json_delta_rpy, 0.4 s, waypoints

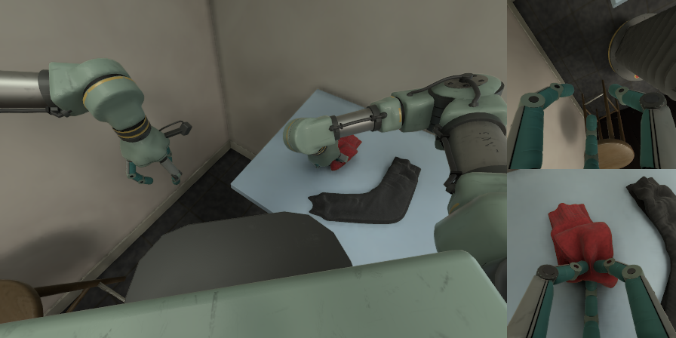R 448 -319 844, 21 -63 -75, -94 7 -33, 11, tips 0 -14 144, 12 5 144, -12 6 143. L 401 176 931, 0 1 -100, -63 -78 0, 60, tips 0 38 147, 33 -19 147, -33 -19 147. Base. Head -8 56. Camera 96 -10 1363, 55 -8 -83, -14 -99 0

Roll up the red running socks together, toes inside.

{"right": {"position": {"x": 5.9, "y": -7.3, "z": 21.8}, "rotation": {"roll": 7.6, "pitch": 2.7, "yaw": 3.2}, "grip": 0.00, "thumb": {"thumb_x": 0.0, "thumb_y": 7.8, "thumb_z": -3.4}, "index": {"index_x": -10.7, "index_y": -4.9, "index_z": -6.1}, "middle": {"middle_x": 10.8, "middle_y": -6.0, "middle_z": -5.8}}, "left": {"position": {"x": 0.1, "y": -0.6, "z": 0.1}, "rotation": {"roll": -0.2, "pitch": -0.1, "yaw": -0.5}, "thumb": {"thumb_x": 0.0, "thumb_y": -0.2, "thumb_z": 0.0}, "index": {"index_x": 0.2, "index_y": -0.2, "index_z": -0.1}, "middle": {"middle_x": -0.1, "middle_y": -0.1, "middle_z": -0.1}}, "base": {"forward": -0.1, "left": 0.1, "turn_left": 0.0}, "head": {"pan": -0.1, "tilt": 0.0}}
